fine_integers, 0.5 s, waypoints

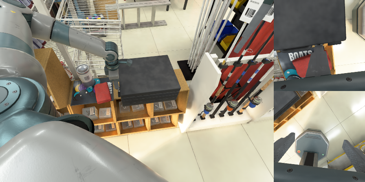R 518 -52 580, 1 0 -100, 0 -100 0, 128. L 458 453 133, 0 0 -100, -71 -70 0, 0. Camera 114 45 817, 46 35 -82, 60 -80 0
51850,-5177,58012,-31391,14,-164,12800,45837,45328,13302,-28961,12061,21,0

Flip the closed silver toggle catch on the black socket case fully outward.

49479,-7445,58044,-31422,13,13,12800,44747,46380,11735,-28952,12060,-14,23
